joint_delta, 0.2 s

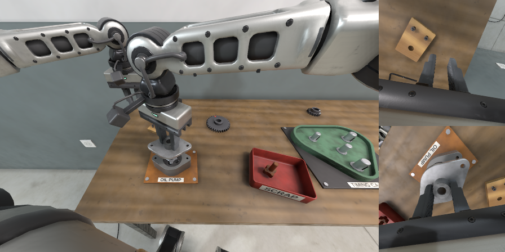R joints 111 -12 -96 86 -68 81 -69, 307 146 943, 0 -1 -100, 27 96 -1, 29. L joints 111 65 -105 103 -81 93 -127, 428 330 941, 0 0 -100, -28 96 0, 22. Torso joints 333. Base. Head 19 44. Camera 118 26 1210, 68 23 -70, 32 -95 0

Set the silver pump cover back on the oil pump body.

R499497483502502484503471 L501500500501500500500500 B500500500
